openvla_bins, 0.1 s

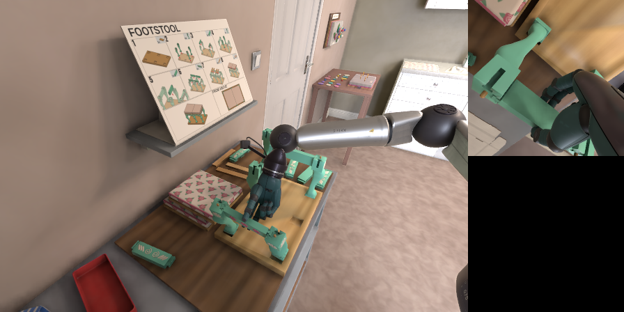R 34 170 611, -49 74 -46, 14 59 80, 33, tips 15 22 124, 23 70 125, 6 69 126, -10 43 56, -22 42 51. Base. Camera 659, 1 -84 -55

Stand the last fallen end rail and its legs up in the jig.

130 127 129 124 126 129 48 128 128 128 128 128 128 128 128 128 128 128 128 128 128 128 128 128 128
